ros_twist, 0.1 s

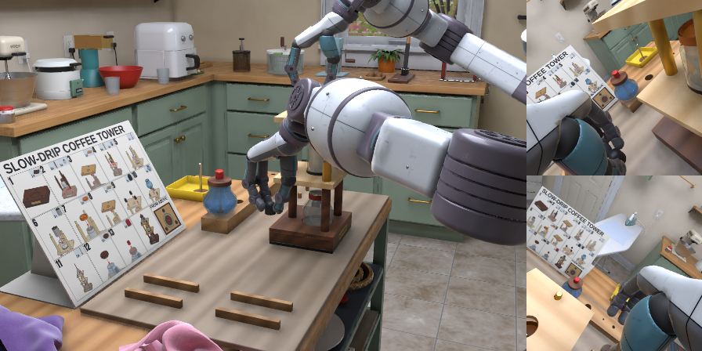R 718 57 354, -4 0 -100, 98 21 -4, 42, tips 22 27 153, 34 90 155, 9 88 154. L 686 338 148, 2 0 -100, -98 19 -2, 14, tips 22 -40 153, 33 -74 154, 9 -73 155. Base. Camera 158 1355 559, 45 -84 -30, -88 -47 0

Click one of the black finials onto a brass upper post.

right_twist: {linear: {x: 0.015, y: -0.073, z: -0.213}, angular: {x: 0.02, y: -0.03, z: 0.22}}
right_gripper: {position: 0.038}
right_thumb: {thumb_x: 0.000, thumb_y: 0.014, thumb_z: 0.000}
right_index: {index_x: 0.000, index_y: 0.000, index_z: 0.000}
right_middle: {middle_x: 0.000, middle_y: 0.000, middle_z: 0.000}
left_twist: {linear: {x: -0.068, y: -0.009, z: 0.223}, angular: {x: 0.01, y: -0.02, z: 0.10}}
left_gripper: {position: 0.000}
left_thumb: {thumb_x: 0.000, thumb_y: 0.000, thumb_z: 0.000}
left_index: {index_x: 0.000, index_y: 0.000, index_z: 0.000}
left_middle: {middle_x: 0.000, middle_y: 0.000, middle_z: 0.000}
cmd_vel: {linear: {x: 0.000, y: 0.000}, angular: {z: 0.00}}
